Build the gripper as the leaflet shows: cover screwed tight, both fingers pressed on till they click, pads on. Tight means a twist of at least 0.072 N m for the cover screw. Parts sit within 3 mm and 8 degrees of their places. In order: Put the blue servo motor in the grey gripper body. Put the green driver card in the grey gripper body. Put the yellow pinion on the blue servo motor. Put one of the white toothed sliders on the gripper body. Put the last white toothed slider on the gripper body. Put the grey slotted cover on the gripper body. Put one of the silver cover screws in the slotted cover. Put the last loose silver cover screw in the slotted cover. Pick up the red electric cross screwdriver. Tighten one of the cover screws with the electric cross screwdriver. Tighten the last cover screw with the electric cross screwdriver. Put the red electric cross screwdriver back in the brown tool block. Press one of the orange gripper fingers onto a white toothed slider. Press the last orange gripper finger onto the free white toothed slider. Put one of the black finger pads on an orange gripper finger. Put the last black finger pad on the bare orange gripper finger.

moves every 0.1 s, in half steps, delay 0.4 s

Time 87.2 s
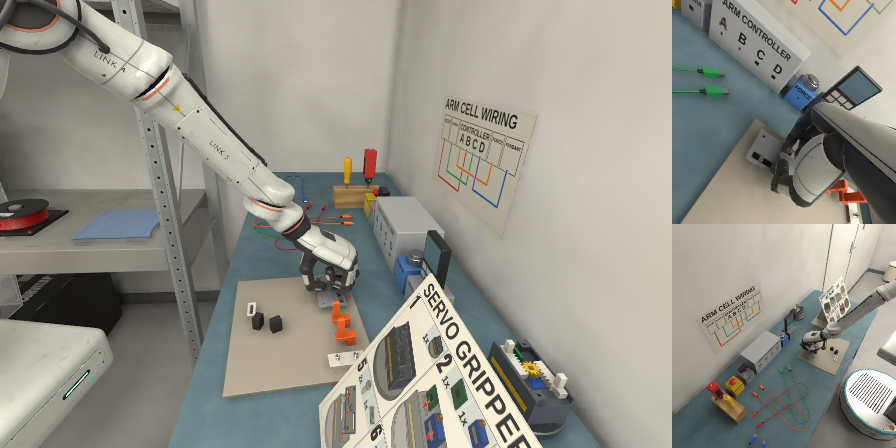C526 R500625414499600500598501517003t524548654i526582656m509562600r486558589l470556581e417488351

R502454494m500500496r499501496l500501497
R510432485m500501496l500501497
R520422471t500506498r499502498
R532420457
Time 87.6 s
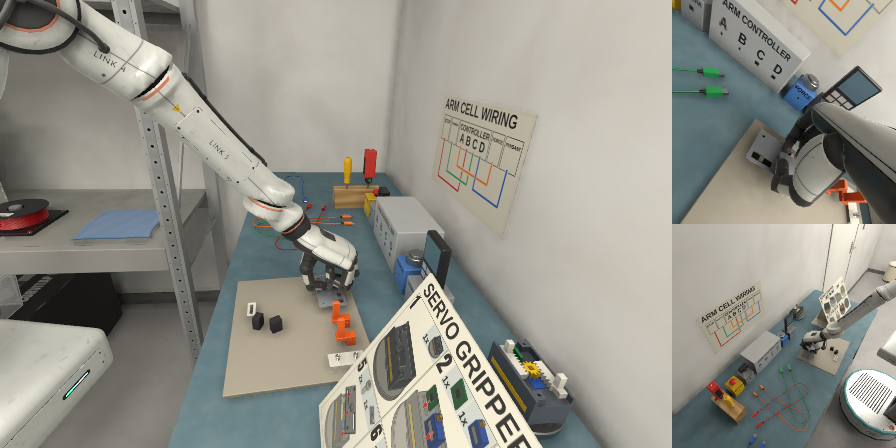C526 R500625414499600500598501517003t525548654i526582656m509562595r486558584l470558576e417488351

R543424446499502502500
R553428437
R557436432500502500500
R561446427500504500500
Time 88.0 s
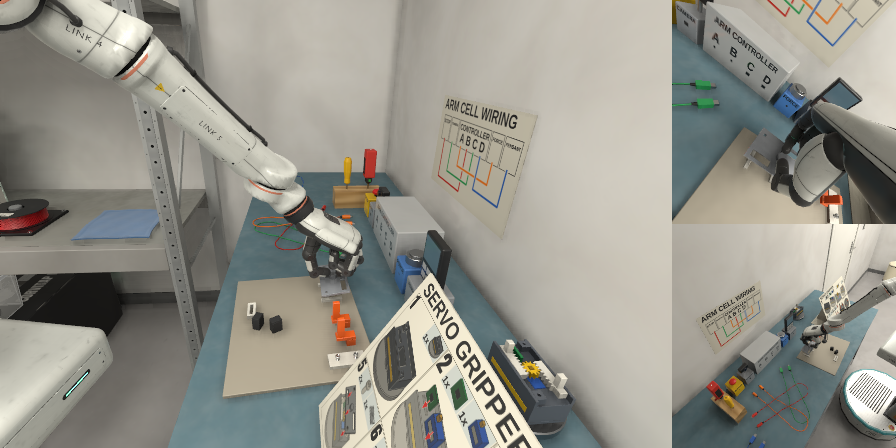C526 R503612411499600500598501517002t525548654i526581656m509563590r486559580l469559573e413482345

R563452426
R565460429500502500500t501505498m500501499r500501499
R569464428i501494497
R573472428498502499500
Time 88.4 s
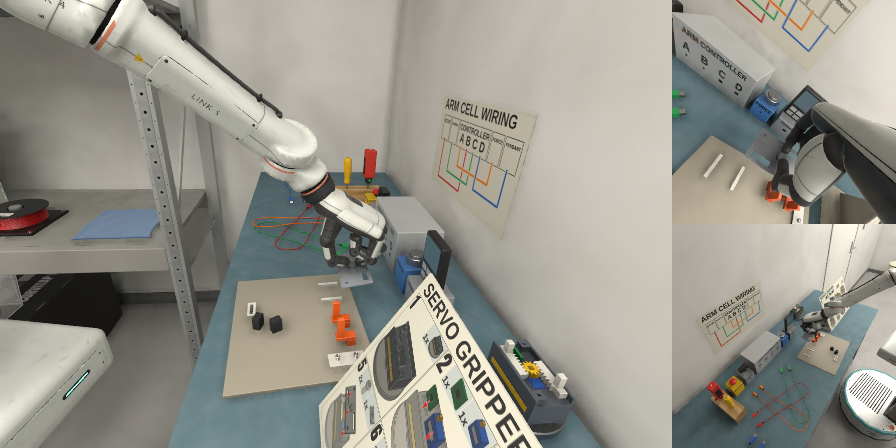C526 R514597398499600500599501516002t524549654i526581656m509563590r485560580l469559572e412478336

R576480431499504497500
R580490433t500506498
R584496434499502497500
R586506439
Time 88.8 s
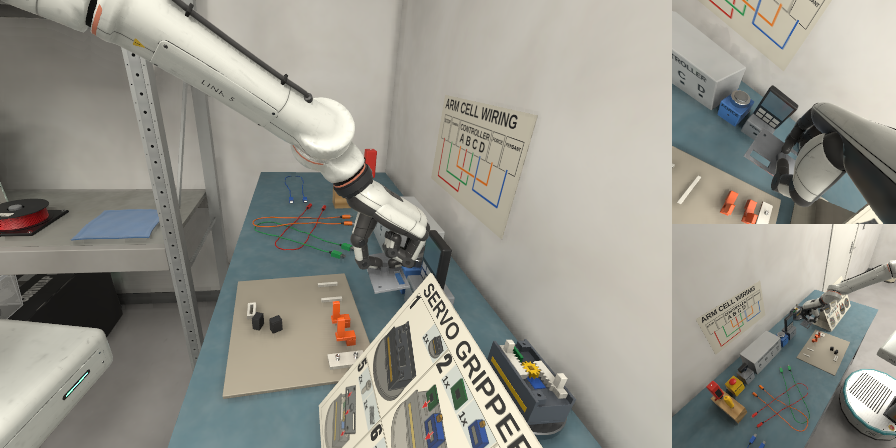C526 R531588380499600501599501514003t525549654i526581656m509564589r486561580l469559572e417478329

R586512446501504498500
R587520448
R586524450
R585530452500504496500
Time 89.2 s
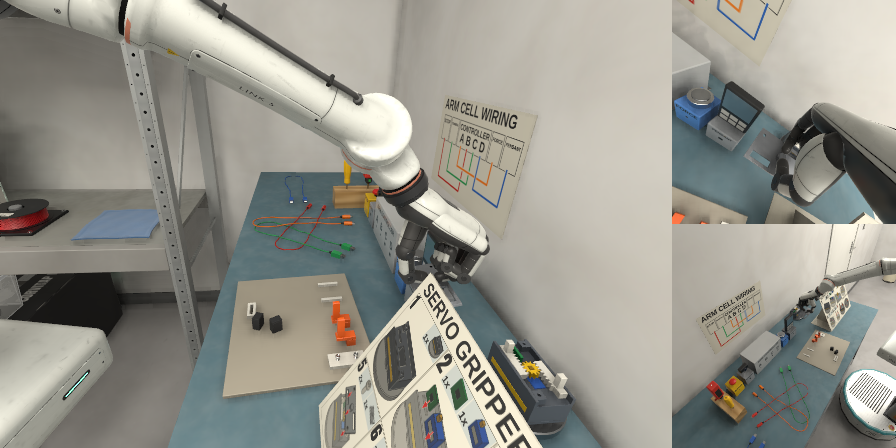C526 R547586368499600500599501513003t524549655i526581656m509564589r486561580l469559572e425483326

R580532454
R566532464
R552532471
R533530483
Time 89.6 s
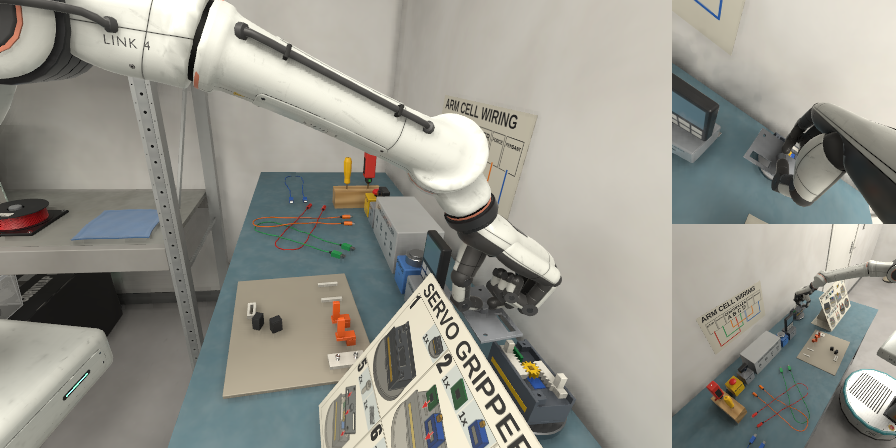C526 R567590356498600500599502511003t524549655i526581656m509564589r486561580l469559572e439495324

R514526491
R503512497
Rt501505498i501496498
R498498499t501503499i501497499m500500501
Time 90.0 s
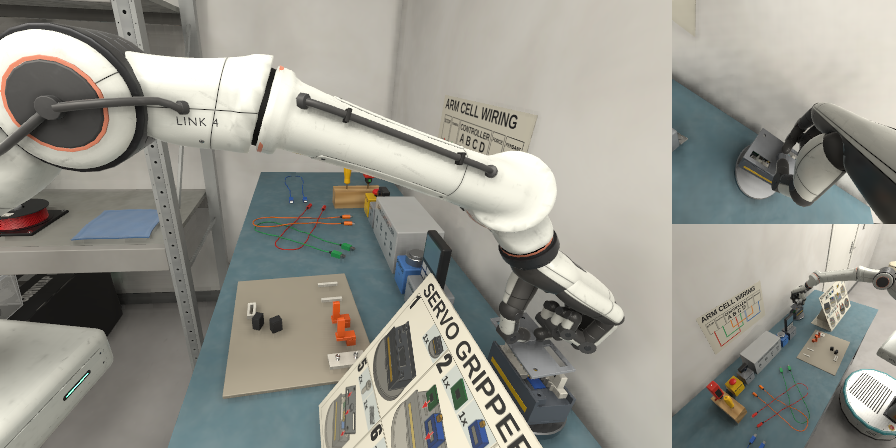C526 R582598348498600500600502510003t524549655i526581656m509564589r486561580l469559572e451510322

Rt501502499i501498499m500499503r500499502l501499502
R498498499i500498499m500499504r500499503l501499503
Rm500499504r500499503l501499503
Rt500504498i500497499r500499502
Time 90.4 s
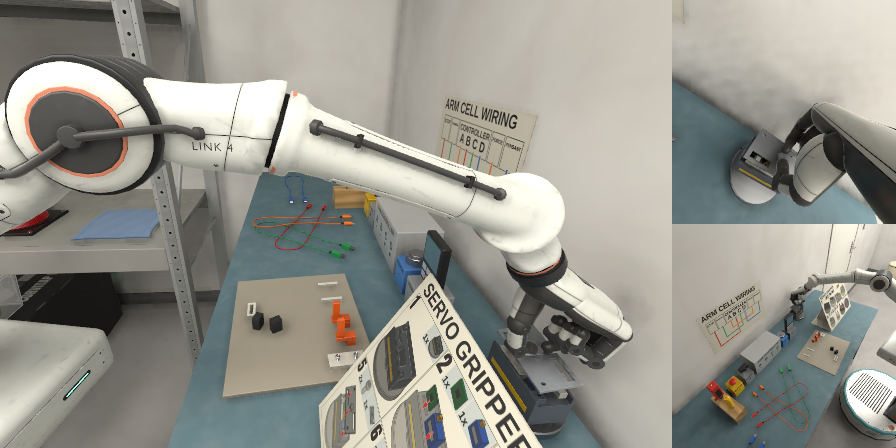C526 R585602347500600500600500509002t524549655i526581656m509564589r486561580l469559572e453512322

hold
hold
R496496499
hold
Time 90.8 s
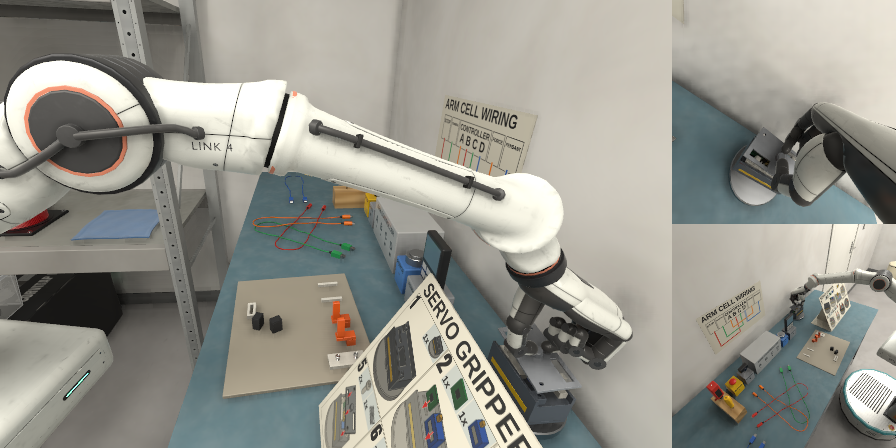C526 R585602347500600500600500509002t525548655i526580656m509563593r486560583l469558575e453512322

hold
Rm500500501r500500501l501500501
hold
R498498499498498506500
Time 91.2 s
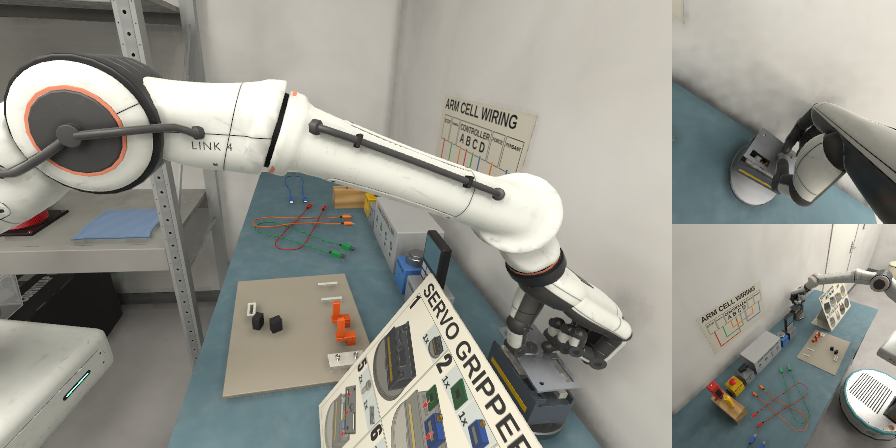C526 R585602347500600500600500509002t524549655i526581657m509563594r486559584l469558575e453512322

R501498498494496510500
R503498499491494512500
R500496500491494512500
R496496499494496509500
R497498497
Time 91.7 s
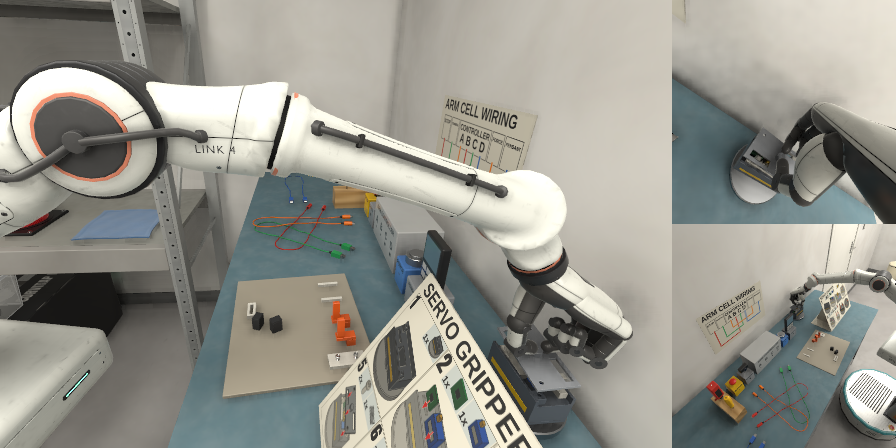C526 R585602347497600499599503510002t524549655i526581657m509563594r486559585l470558576e453514322

R497502497
R497504497500500500500
R496508499
R498510499
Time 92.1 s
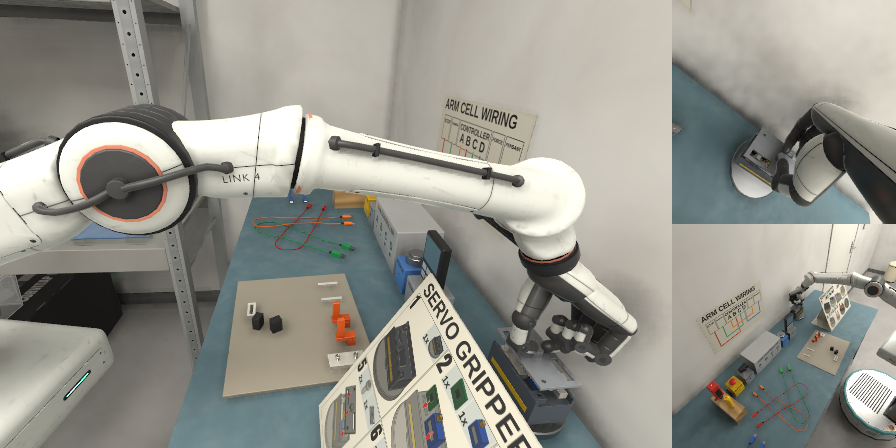C526 R585602347490599494598511513002t524549655i526581657m509563594r486559585l470558576e457522323

R498512499499500502500
R499512497
R499512497
R497506497500500500500
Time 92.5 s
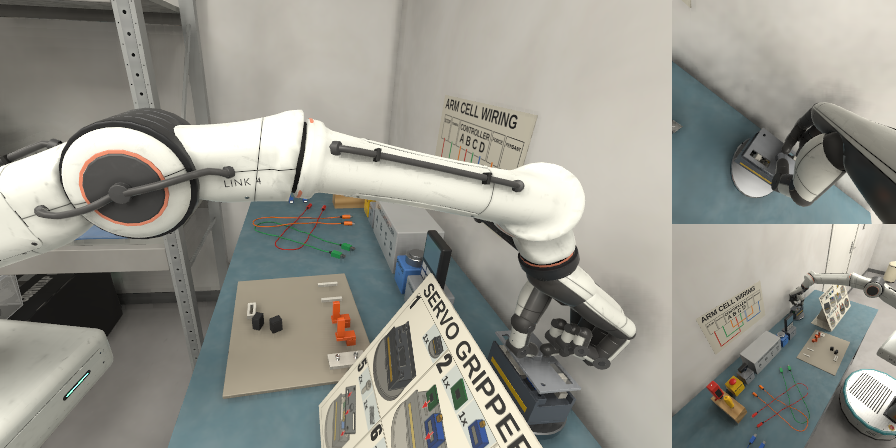C526 R585604347490599493598511513002t524549655i526581657m509563594r486559585l470558576e458523323

R496504499499500502500
R498502499
R498502499
hold
